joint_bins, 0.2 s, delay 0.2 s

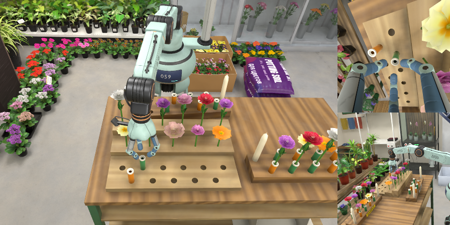R joints 9 63 31 1 73 -145, 717 -115 117, 12 -2 -99, -71 69 -10, 35, tips 0 -25 146, 22 13 147, -22 13 147. Torso joints 305. Base. Camera 1262 -60 820, -73 4 -69, 3 100 3

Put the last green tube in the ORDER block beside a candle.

128 130 132 128 123 128 63 128 128 128 128 128 128 128 128 128 128 128 128 128
